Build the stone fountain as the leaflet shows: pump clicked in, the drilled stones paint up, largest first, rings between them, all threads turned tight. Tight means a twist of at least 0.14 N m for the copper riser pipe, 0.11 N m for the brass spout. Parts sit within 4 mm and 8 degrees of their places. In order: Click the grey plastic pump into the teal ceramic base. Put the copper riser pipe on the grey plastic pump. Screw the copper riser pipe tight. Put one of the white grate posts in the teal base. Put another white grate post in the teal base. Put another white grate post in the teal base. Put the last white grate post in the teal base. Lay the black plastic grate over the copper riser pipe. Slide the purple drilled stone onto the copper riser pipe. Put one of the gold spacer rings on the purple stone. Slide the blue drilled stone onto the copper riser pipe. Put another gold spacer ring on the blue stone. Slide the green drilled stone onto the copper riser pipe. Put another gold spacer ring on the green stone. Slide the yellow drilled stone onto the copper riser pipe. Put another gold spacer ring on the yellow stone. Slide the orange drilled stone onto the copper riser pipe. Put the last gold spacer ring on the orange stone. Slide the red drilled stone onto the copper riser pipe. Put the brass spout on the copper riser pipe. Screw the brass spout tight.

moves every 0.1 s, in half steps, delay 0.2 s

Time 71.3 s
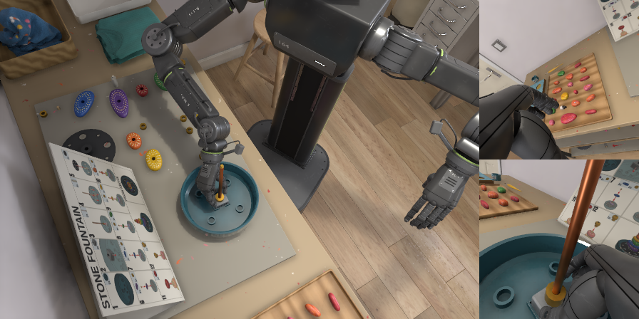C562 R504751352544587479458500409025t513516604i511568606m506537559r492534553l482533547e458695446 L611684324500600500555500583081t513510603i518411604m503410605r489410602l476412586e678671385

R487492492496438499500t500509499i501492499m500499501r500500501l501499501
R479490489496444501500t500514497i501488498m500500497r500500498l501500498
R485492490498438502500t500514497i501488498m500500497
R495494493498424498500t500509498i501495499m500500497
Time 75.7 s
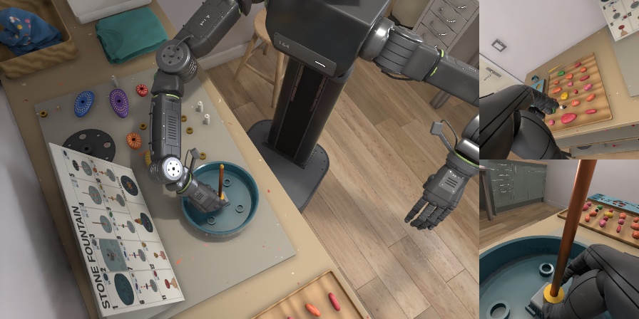C562 R504750351540587529560499420011t512522604i513555605m506537557r492534551l483533547e469691427 L612684324500600500555500583081t513510603i518411604m503410605r489410602l476412586e678671385

R498496512498600500500t502511497i502490497m500500498r500500498l500501498e431428561
R502496512497586495500t502512497i502489496m500500498e456406522
R503496510495562495500t502514497i502487496r499501498e481400493
R503496510497540493500t502515496i501487496m500501498l500501499e499412476
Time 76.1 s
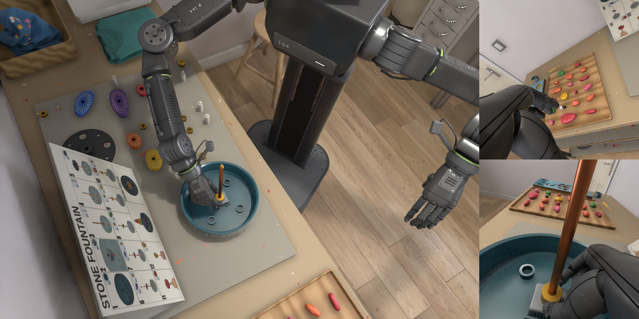C562 R503750351548588503507499400010t512523604i513554605m506537554r492534549l482534544e458682437 L611684324500600500555500583081t513510603i518411604m503410605r489410602l476412586e678672385

R503496508499522496500t503515496e505442479
R503496507500512498500t502508498i501492498e504472488
R503496505500508498500t501500500i501499500m500499501r500500501l500499501
R501496504500508500500t501498500i501500500e497512506
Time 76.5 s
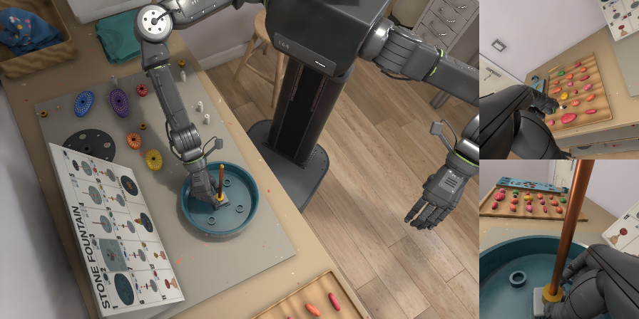C562 R503750352550587495494498400010t511524604i513555605m506538553r491535548l482535543e458671434 L611684324500600500555500583081t513510603i518411604m503410605r489410602l476412586e678672385

R501498504498508500500t501498500i501501499
R501498504500504500500t500497500i500501499e497518508
R501500504500496500500t500497500i500502500e503502494
R498500502500486500500t501495500i500506500m500500503r500500502l501500501e505496491
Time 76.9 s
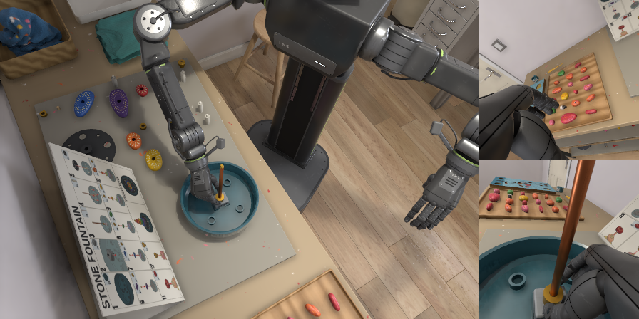C562 R503750352550586494490498401014t511521604i513557605m506537554r491535549l482534544e457674436 L612684324500600500555500583081t513510603i518411604m503410605r489410602l476412586e678671385

R500500498500474502500i500506500m500500505r500499504l501499503e504526501
R500498498498466500500i500504500m499500505r500500503
R500498498500452500500m499500505r500500503l500500503
R498498498500422500500l500500502
